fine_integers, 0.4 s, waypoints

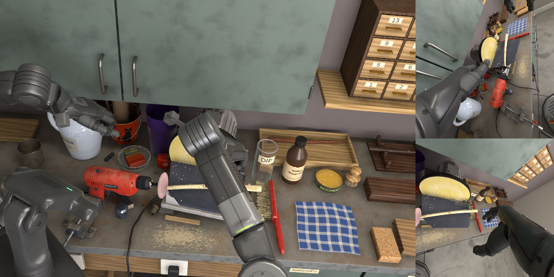R 474 -44 350, 0 -1 -100, 100 9 0, 72, tips 15 3 124, 23 88 126, 6 91 125, -10 40 66, -21 39 59. L 285 232 370, -1 6 -100, -99 12 2, 0, tips 65 -96 79, 23 -80 105, 5 -84 111, -14 -79 106, -31 -69 92. Camera -86 -521 1119, 54 51 -67, 73 -68 7
47400,-4435,35028,21154,23172,-102,7182,1516,259,12435,2342,8803,12561,601,9079,12535,-1005,4014,6619,-2144,3931,5928,28513,23174,37027,-20682,23270,796,0,6467,-9561,7921,2295,-8010,10489,451,-8406,11107,-1355,-7854,10573,-3138,-6870,9158

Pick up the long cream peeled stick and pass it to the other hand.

50223,-1476,30903,18575,25075,-76,4248,1506,1713,12436,2342,7538,12560,600,7564,12537,-1011,4035,6618,-2122,3934,5925,29006,22489,35898,-17335,25028,2406,0,6476,-9553,7923,2298,-7995,10485,449,-8429,11139,-1357,-7823,10589,-3154,-6945,9237
